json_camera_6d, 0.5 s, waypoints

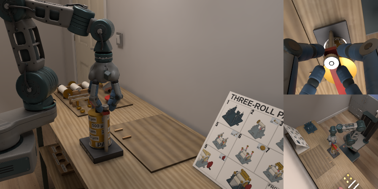R -130 37 950, -1 94 33, -85 -18 49, 36, tips 0 -27 158, 28 0 158, 0 27 157, -27 0 158. Base. Camera 562, 1 -94 -33
{"arm": {"position": [-0.130, 0.037, 0.950], "rotation": [-0.519, 0.276, -0.809, -0.855, -0.183, 0.486], "gripper": 0.036, "thumb": [0.000, -0.027, 0.158], "index": [0.028, 0.000, 0.158], "middle": [0.000, 0.027, 0.157], "ring": [-0.027, 0.000, 0.158]}, "base": [0.000, 0.000, 0.000]}

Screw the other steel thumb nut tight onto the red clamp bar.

{"arm": {"position": [-0.130, 0.037, 0.951], "rotation": [-0.380, 0.300, -0.875, -0.925, -0.139, 0.354], "gripper": 0.030, "thumb": [0.000, -0.023, 0.158], "index": [0.023, 0.000, 0.158], "middle": [0.000, 0.024, 0.157], "ring": [-0.023, 0.000, 0.158]}, "base": [0.000, 0.000, 0.000]}
